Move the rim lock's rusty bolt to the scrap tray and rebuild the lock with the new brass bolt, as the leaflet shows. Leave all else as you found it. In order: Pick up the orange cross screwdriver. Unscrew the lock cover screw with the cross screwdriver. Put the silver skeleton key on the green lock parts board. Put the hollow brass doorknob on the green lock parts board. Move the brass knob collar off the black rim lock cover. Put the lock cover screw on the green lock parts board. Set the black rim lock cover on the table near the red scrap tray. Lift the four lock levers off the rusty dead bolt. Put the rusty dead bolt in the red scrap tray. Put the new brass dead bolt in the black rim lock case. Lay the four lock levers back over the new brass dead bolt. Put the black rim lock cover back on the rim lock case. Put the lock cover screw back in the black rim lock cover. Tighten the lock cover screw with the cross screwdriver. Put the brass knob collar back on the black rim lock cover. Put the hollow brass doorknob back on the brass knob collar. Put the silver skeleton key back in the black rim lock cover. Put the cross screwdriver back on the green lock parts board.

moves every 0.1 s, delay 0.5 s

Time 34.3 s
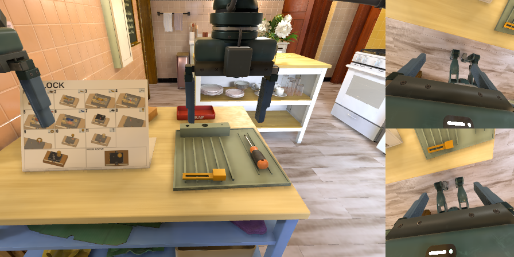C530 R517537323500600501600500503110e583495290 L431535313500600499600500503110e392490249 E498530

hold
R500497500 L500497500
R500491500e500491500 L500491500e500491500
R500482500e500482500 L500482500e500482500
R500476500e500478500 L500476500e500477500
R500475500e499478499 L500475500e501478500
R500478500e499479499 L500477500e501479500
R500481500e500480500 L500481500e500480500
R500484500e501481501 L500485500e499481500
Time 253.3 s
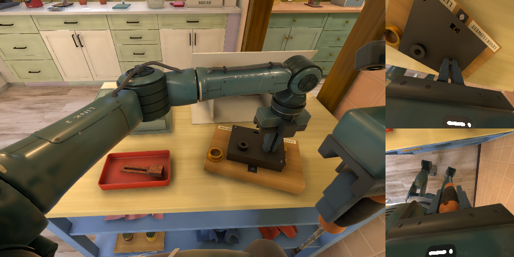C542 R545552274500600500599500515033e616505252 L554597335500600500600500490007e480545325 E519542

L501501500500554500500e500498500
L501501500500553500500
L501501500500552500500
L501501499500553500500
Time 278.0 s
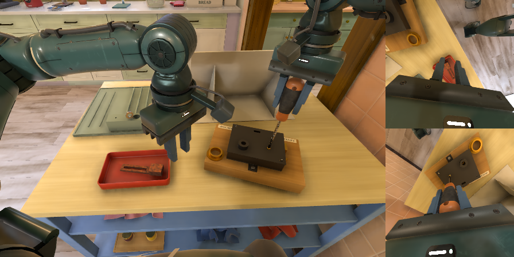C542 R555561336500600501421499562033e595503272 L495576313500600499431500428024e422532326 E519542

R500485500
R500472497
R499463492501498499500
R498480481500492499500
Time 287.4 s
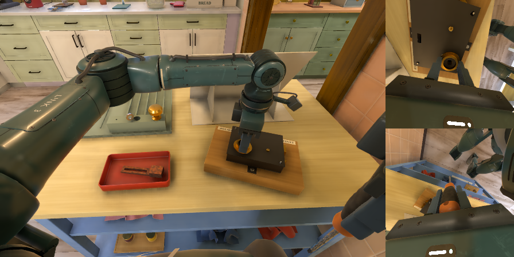C542 R550553273500600501420501440033e618501243 L537595337499600500471500404037e463541330 E519542

hold
L500501500
L500502500
L500504500
L500505500
L500504500
L500504500
L500504500
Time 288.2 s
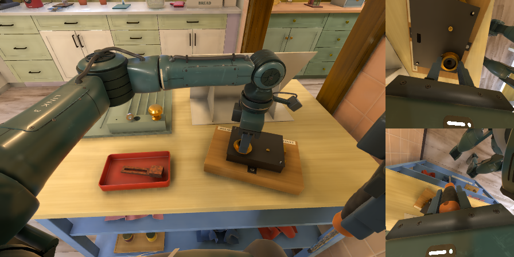C542 R550553273500600501420501440033e618501243 L537595337499600500471500404037e463541330 E519542

L500500500
hold
hold
hold
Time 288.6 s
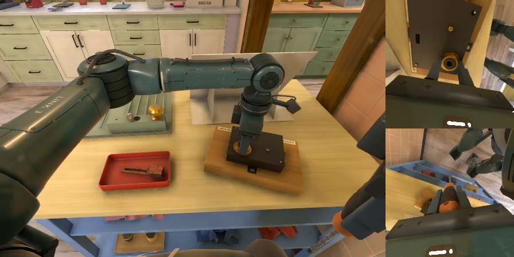C542 R550553273501600501420501440033e618501243 L537597337499600500471500404037e463542330 E519542

hold
hold
L500500500500500500518
hold
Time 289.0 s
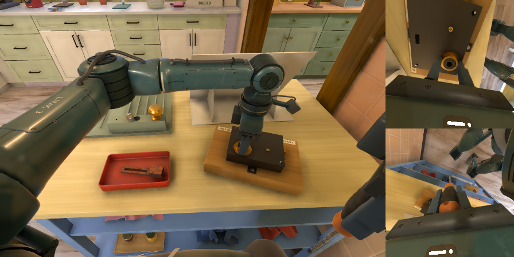C542 R550553273500600501420501440033e618501243 L537597337499600500471500404037e463542330 E519542

hold
hold
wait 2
L500491500
L500482500
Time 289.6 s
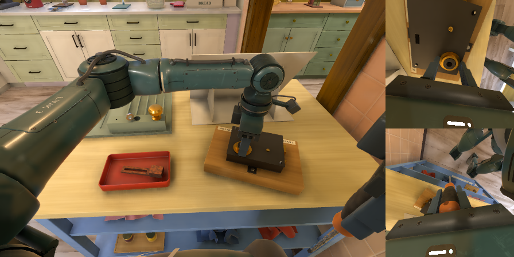C542 R550553273500600501420501440033e618501243 L537597337499600500471500404055e463542330 E519542

L500473500
L497469501500499500514
L483472508500495500500
L468480516500491500500
L459489522500488500500e461494502
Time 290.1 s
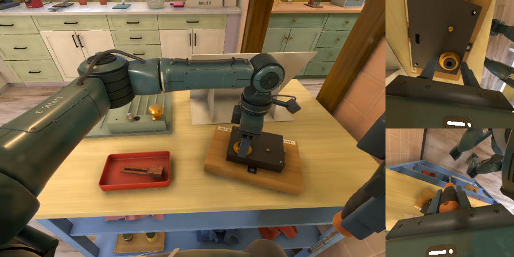C542 R550553273500600501420501440033e618501243 L537594337499600500471500404055e463540330 E519542

L455497524500486500500e460498501
L455501523500486500500e461502499
L454502524500486500500e460500496
L454502525500486500500
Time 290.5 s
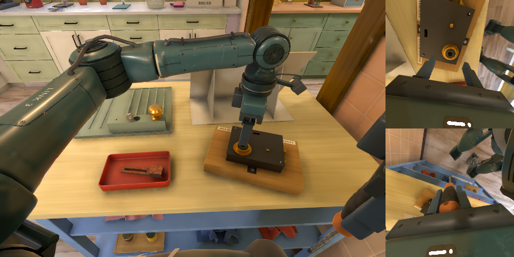C542 R550553273500600501420501440033e618501243 L532583340499600500475500403069e456535331 E519542

L455500524500486500500
L455500524500485500500
L456502525500484500500
L456502528500486500500
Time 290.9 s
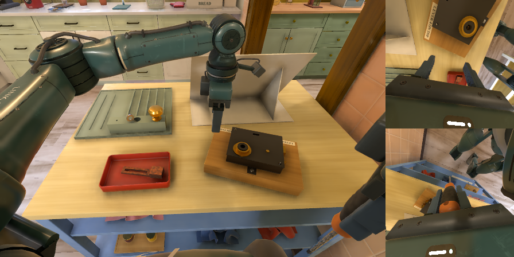C542 R550554273500600501420501440033e618501243 L513582350499600500496500400069e439536330 E519542

L458502530500488500500
L462503532500488500500
L467506533500488500500e497499499
L478513526500492500500e501501501
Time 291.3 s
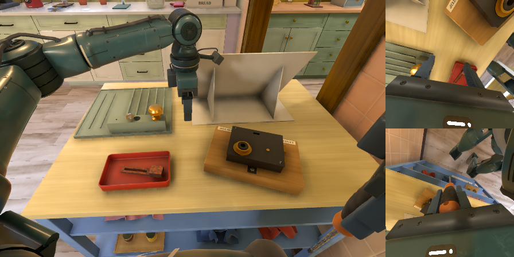C542 R550553273500600501420501440033e618501243 L493581361500600500518500402069e425536327 E519542

L487519517500496500500
L495520508
L498516502
L500508500
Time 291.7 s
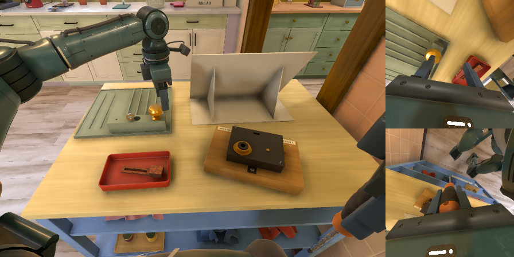C542 R550553273501600501420501440033e618501243 L475583374500600499537499407069e420537325 E519542

hold
hold
hold
hold
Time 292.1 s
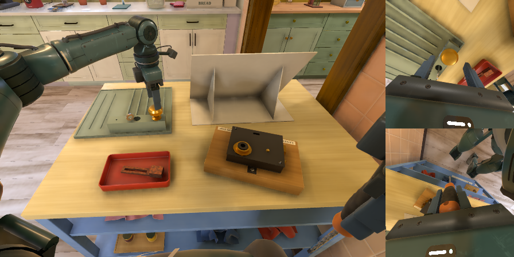C542 R550553273501600500420501440033e618501243 L470591381500600499542499409069e420540325 E519542

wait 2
L500505500
L500511500
L500515500
L500515500501499500500
L500513500
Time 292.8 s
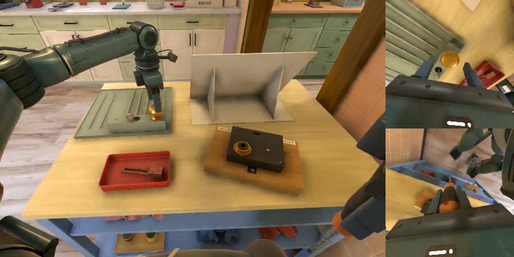C542 R550553273500600501420501440033e618501243 L470592381500600499542499409069e420540325 E519542

L499511499
hold
hold
L500500500
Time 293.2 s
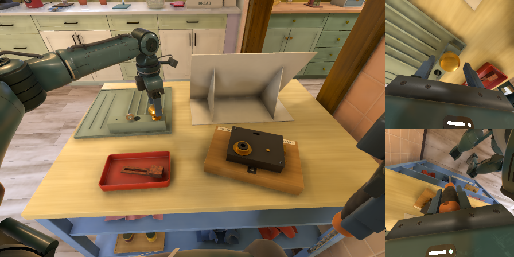C542 R550553273500600501420501440033e618501243 L470597381500600500543500410069e420542325 E519542

L500500500500500500460
L500500500500500500460
L500500500500500500460
L500500500500500500460
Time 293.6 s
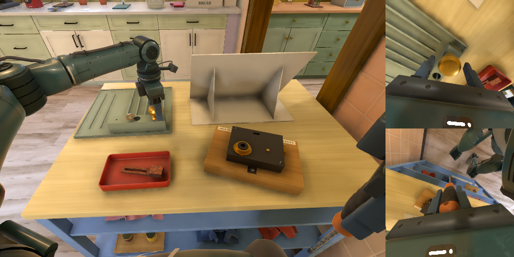C542 R550553273500600501420501440033e618501243 L470600380500600500543500410069e419544325 E519542

L500500500500500500460
L500500500500500500490
L500500500500500500490
L500500500500500500490
hold
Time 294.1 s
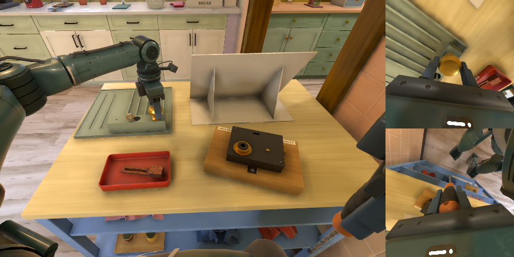C542 R550553273500600501420501440033e618501243 L470600380500600500543500410049e419544325 E519542

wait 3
L500493500
L500487500
L500483500
L500481500
L500481500
Re500500500 L500480500e501489501
L500474500e502486501
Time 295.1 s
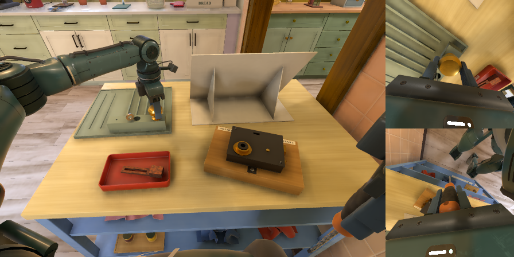C542 R550553273500600501420501440033e618501243 L470599380500600500543500410049e419543325 E519542

L502467498500501500500
L508463489500504500500
L517465479500507501500
L527476471500508501500
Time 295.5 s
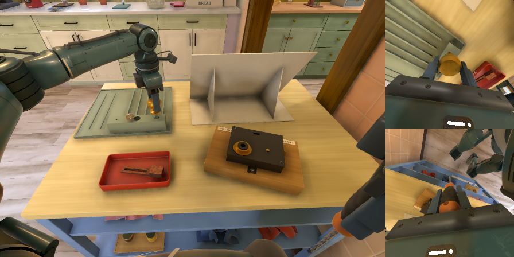C542 R550553273500600501420501440033e618501243 L470591380500600500543500410049e419539325 E519542

L535490467500510500500
L541497468499512500500e515495505
L544498471499514500500
L546498472500516500500
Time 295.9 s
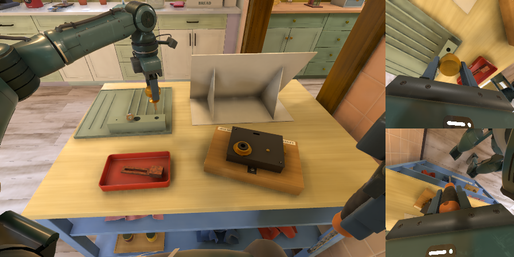C542 R550553273501600500420501440033e618501243 L472577377500600500539500408049e420533325 E519542

L546498473500516500500
L546498475500515500500
L547498476500515499500
L547498476500514499500e535494503
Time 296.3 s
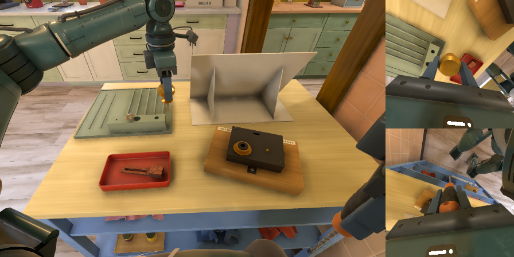C542 R550553273501600500420501440033e618501243 L488572364500600500524500403049e426531327 E519542

L547499475500514500500
L546499476500515500500
L544502477499516500500
L534510483500511500500
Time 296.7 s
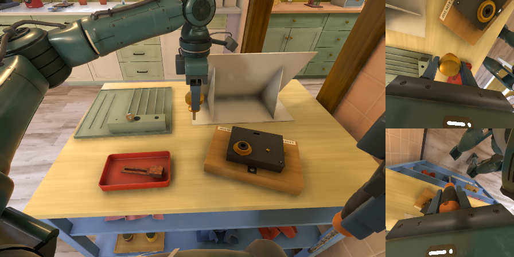C542 R550553273501600501420501440033e618501243 L508571352499600500500500400049e441531330 E519542

L521518489
L510518495
L503514499
L500507500
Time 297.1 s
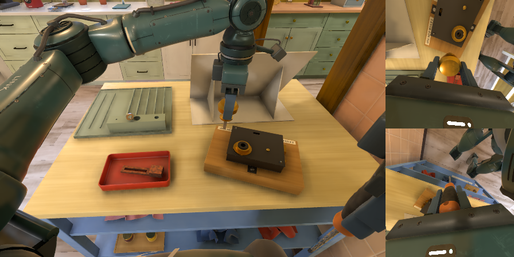C542 R550553273501600501420501440033e618500243 L529571341500600500477500403049e459529330 E519542

L499502500
hold
hold
hold
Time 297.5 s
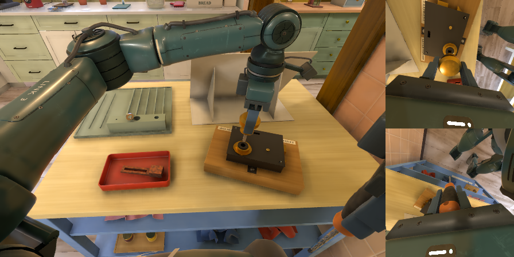C542 R550553273500600501420501440033e618500243 L537578337499600500471500404049e464533329 E519542

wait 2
L500501500
L500503500
L500505500500500499500
L501505500
L500505500
L500504500
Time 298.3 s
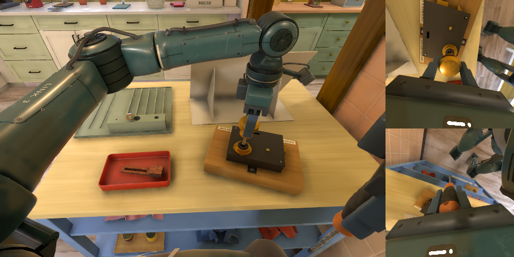C542 R550553273500600501420501440033e618500243 L537579337500600500471500404049e463533330 E519542

L500504500
L500505500
L500506500
L500505500
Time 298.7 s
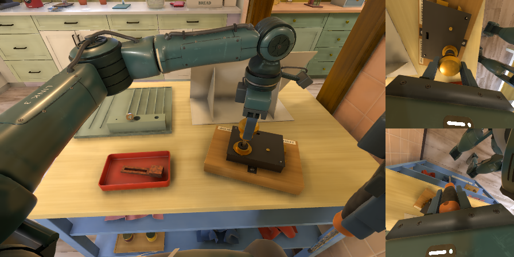C542 R550553273500600501420501440033e618500243 L537582337501600500471500404049e463535330 E519542

L500505500e499498500
L500505500
L500504500
L500505500
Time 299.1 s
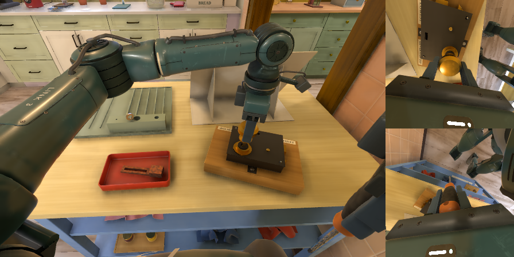C542 R550553273500600501420501440033e618500243 L537584337500600500471500404049e463536330 E519542

L500505500
L500505500
L500505500
L500505500
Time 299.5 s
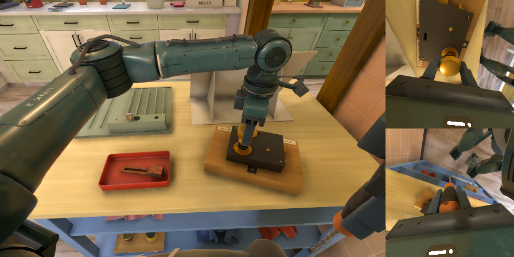C542 R550553273500600501420501440033e618500243 L537586337500600500471500404049e462536330 E519542

L500504500
L500504500
L500504500
L500499500
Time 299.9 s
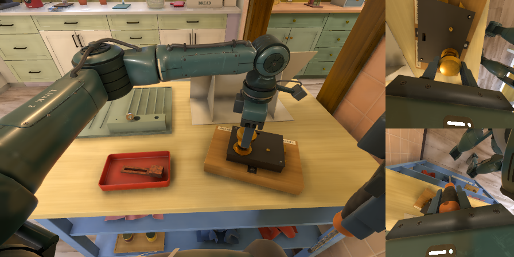C542 R550553273500600501420501440033e618500243 L537589337500600500471500404049e462538330 E519542

hold
hold
hold
hold
L500500500
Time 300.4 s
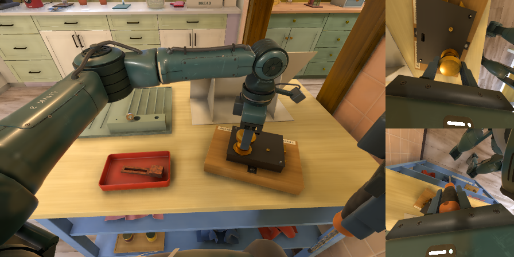C542 R550553273501600501420501440033e618501243 L537590337501600500471500404049e462538330 E519542

L500500500500500500520
hold
hold
hold
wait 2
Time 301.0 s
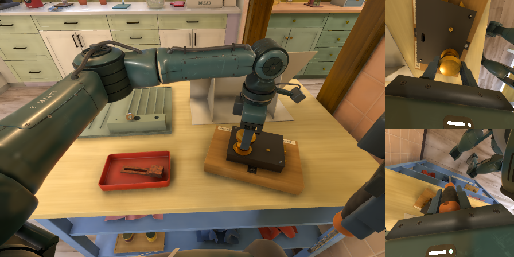C542 R550553273500600501420501440033e618500243 L537590337500600500471500404049e462538330 E519542

L500491500
L500480500
L500471500
L497466501500500500460
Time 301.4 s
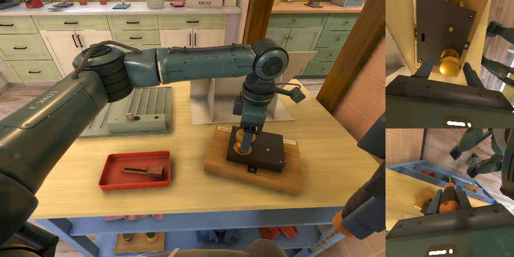C542 R550553273500600501420501440033e618500243 L537590337500600500471500404069e462538330 E519542

L483471506500496497460
L467480513500491495462
L456491518501488493500e448500502
L452498519501487492500e441503498
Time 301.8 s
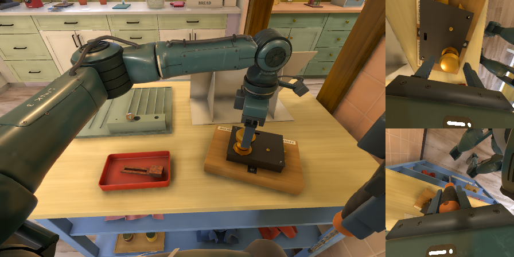C542 R550553273500600501420501440033e618500243 L537582337500600500471500404069e463535330 E519542

L451502519501486491500e440507493
L449502521501486491500
L449501521501487492500
L450502520501487492500
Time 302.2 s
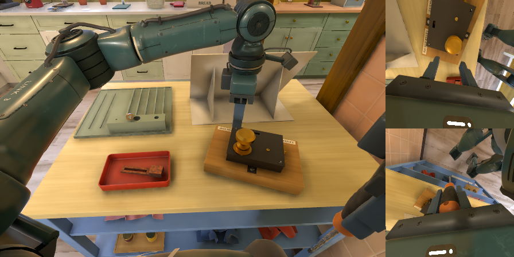C542 R550553273500600501420501440033e618501243 L525573342507600502482503402039e448532331 E519542

L450502520501486492500
L450502520501486492500
L450501521501486492500e460502472
L450501521501487492500
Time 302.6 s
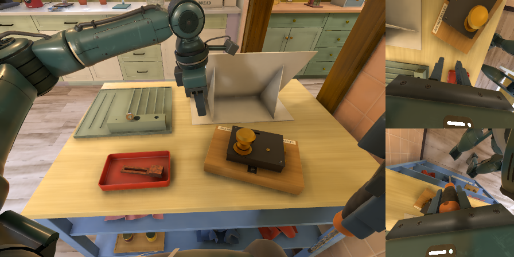C542 R550553273500600501420501440033e618500243 L503574351520598506504505400028e422536326 E519542

L450501520502487492500
L450502520502486492500
L450502521501485491500
L452506520501484490500
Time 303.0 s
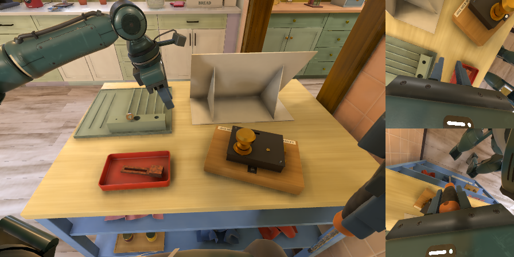C542 R550553273500600501420501440033e618500243 L481574360530594513526505404028e402539315 E519542

L460520516501489493500
L471533512501494497500
L485539507
L495537502
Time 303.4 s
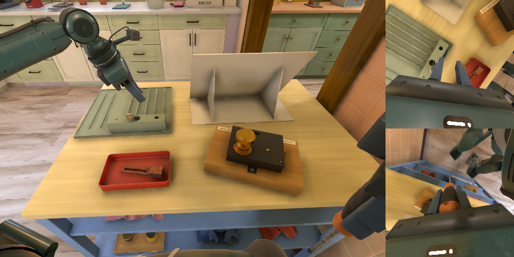C542 R550553273500600501420501440033e618501243 L459575369539589522546502411028e389540302 E519542

L500529500500500500500
L501519500
L501510500
hold
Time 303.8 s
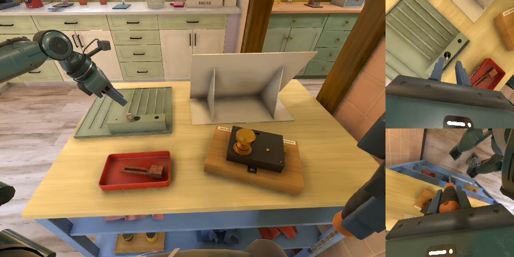C542 R550553273500600501420501440033e618501243 L446587375542586528556500417028e384542295 E519542

hold
hold
hold
hold
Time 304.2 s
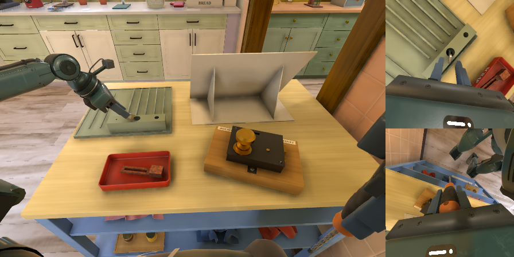C542 R550553273500600501420501440033e618501243 L446597375542586528556500417028e384544295 E519542

hold
L503506502
L505512503
L506515504
L506512504
L504507502
hold
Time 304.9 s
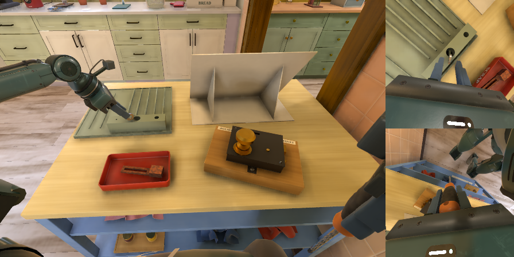C542 R550553273500600501420501440033e618501243 L446597375542586528556500417028e385544296 E519542

hold
L500500500499500500471
hold
hold
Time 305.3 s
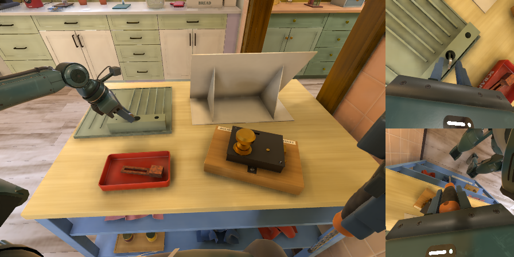C542 R550553273500600501420501440033e618501243 L448602376542586528556500417028e386546298 E519542

hold
hold
hold
hold
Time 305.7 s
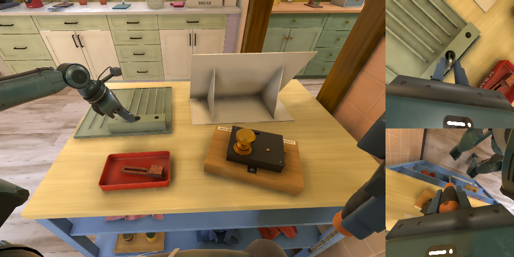C542 R550553273500600501420501440033e618501243 L448603376542587528556499417013e386546298 E519542

hold
L502495501497500505500e505495508
L503490502493500511500e513495518
L503486503491499513500
L503485502491499513500
L502483502492500512500
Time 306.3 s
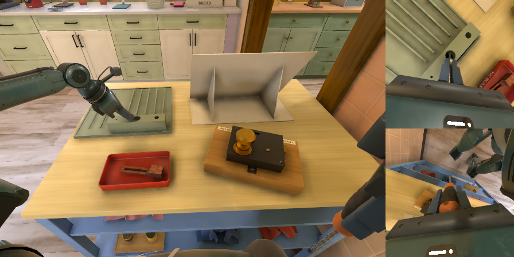C542 R550553273500600501420501440033e618501243 L448602376541587528556499417004e386546298 E519542

L502483502493500510500
L502484502494500509500
L503485502493500510500
L504485502492500511500
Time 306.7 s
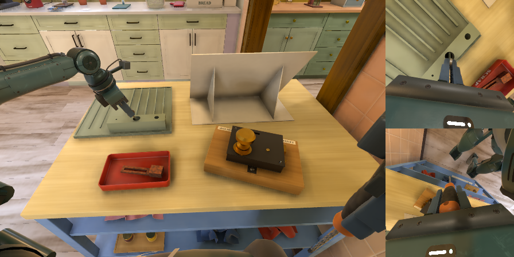C542 R550553273501600501420501440033e618500243 L450597377526595517557499418004e393544306 E519542

L504482503493500511500
L502471502496500507500
L502460499
L504452497
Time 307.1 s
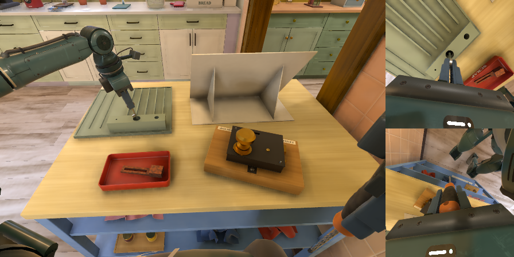C542 R550553273501600501420501440033e618500243 L451590378511599506557499418004e401541314 E519542

L510452495500501500500
L525463489500506500500e514483507
L540479482500512500500e515489507
L548491479500514500500e518489508
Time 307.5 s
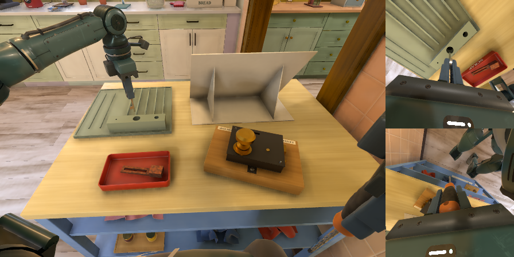C542 R550553273501600501420501440033e618500243 L452578379500600500557500418004e409536319 E519542

L551497478500514500500e520488508
L551500479500514500500e525491510
L551501481500513500500e528494510
L553500483500513500500
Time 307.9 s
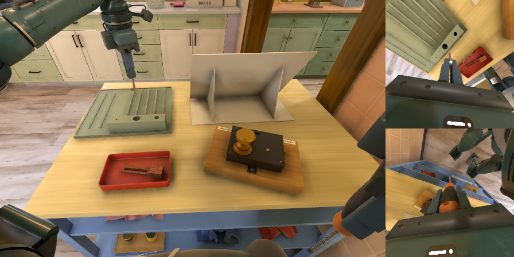C542 R550553273501600501420501440033e618500243 L462562374500600500549500413004e414530322 E519542

L553499485500513500500
L553500486499514500500
L553500488500514500500
L554500489500515499500
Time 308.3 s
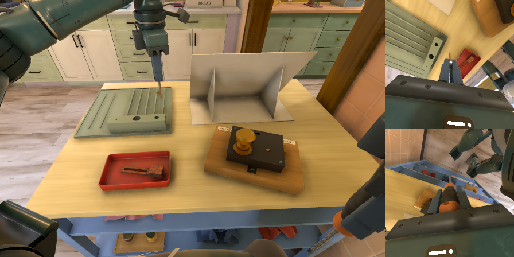C542 R550553273501600501420501440033e618500243 L484561365499600500530500405004e424526326 E519542

L554500491500514499500e546495500
L555501492500514500500e550494496
L554500492501514500500e552495493
L553501492501514500500e554498489
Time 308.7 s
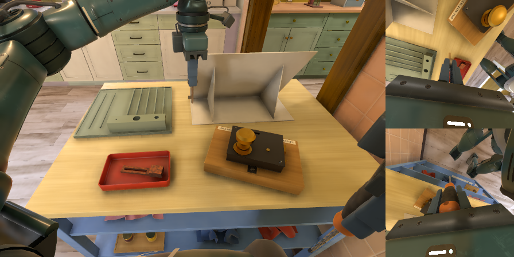C542 R550553273501600501420501440033e618500243 L508561359499600500509500400004e443525329 E519542

L552504493500514500500e553500483
L544519494500511500500
L533532496501507499500
L517538498
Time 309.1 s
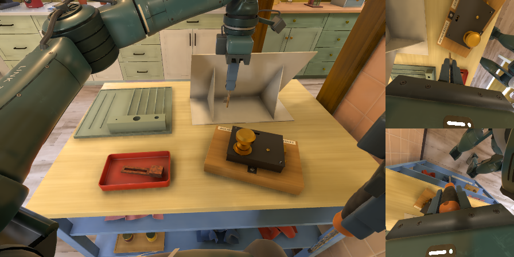C542 R550553273501600501420501440033e618501243 L532561355499600499488499401004e464523328 E519542

L505536500500501500500
L500528501
L500518500
L499508500
